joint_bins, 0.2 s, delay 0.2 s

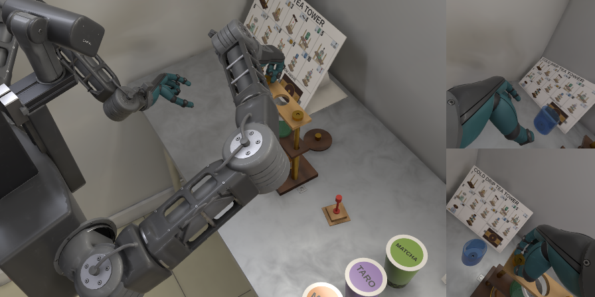R joints 109 15 -105 76 -105 71 -107, 662 -15 1084, 0 1 -100, 99 -13 0, 17, tips 13 31 124, 26 62 125, 4 62 125, -10 43 56. L joints 124 40 -147 134 19 -72 -166, 536 172 997, 66 -47 -58, -58 -81 0, 47, tips 15 -4 124, 16 -89 126, 6 -44 74, -10 -40 66. Torso joints 329. Base. Camera -23 -696 2010, 38 50 -78, 73 -68 -8

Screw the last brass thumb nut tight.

129 122 127 122 127 136 140 6 128 128 128 128 128 128 128 130 129 128 128 128 128 128 128 128 128 128 128 125 128 128 128 128 128 128 128 128 128 128 128 128 128 128 128 128
